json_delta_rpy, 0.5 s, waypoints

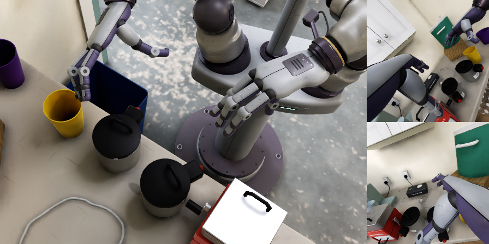R 408 -324 262, 51 61 -60, 78 -62 3, 106, tips 16 -41 115, 32 145 114, 5 146 115, -21 146 111. L 436 -97 301, 34 -25 -91, -54 73 -41, 106, tips 17 12 136, 28 -115 137, 5 -116 138, -18 -116 134. Camera 796 -173 913, -45 -4 -89, -24 97 7

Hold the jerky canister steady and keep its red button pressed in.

{"right": {"position": {"x": 25.3, "y": 87.9, "z": -41.2}, "rotation": {"roll": 30.1, "pitch": -6.2, "yaw": -15.0}, "thumb": {"thumb_x": 0.6, "thumb_y": -0.7, "thumb_z": -0.1}, "index": {"index_x": -0.2, "index_y": -0.2, "index_z": 0.7}, "middle": {"middle_x": 0.0, "middle_y": 0.0, "middle_z": -0.1}, "ring": {"ring_x": -0.4, "ring_y": 0.4, "ring_z": -0.1}}, "left": {"position": {"x": 35.9, "y": -35.8, "z": 1.8}, "rotation": {"roll": -5.0, "pitch": -17.6, "yaw": -11.0}}}
